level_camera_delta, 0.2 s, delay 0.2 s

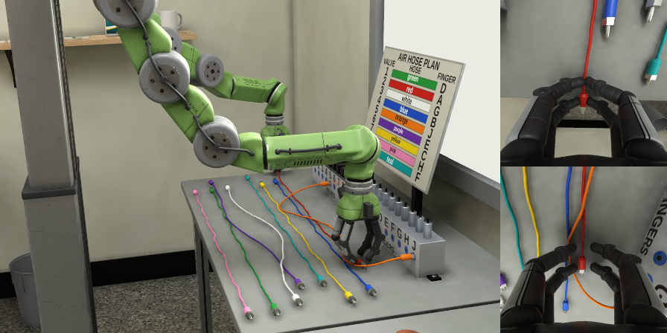R 221 606 1350, 0 100 0, 94 0 34, 19, tips 19 -17 147, 18 18 147, -18 18 147, -18 -18 146. L 63 608 2066, 0 100 0, -98 0 -22, 0, tips 19 7 144, 18 -6 143, -18 -11 145, -18 11 145. Base. Camera 1429, -1 28 96, 100 4 0

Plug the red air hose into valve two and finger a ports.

R503503501500500500500t500500500i500501499m500500500r500499501 L500500500500500500500t500484491i500523486m500530483r500471483 B500500500
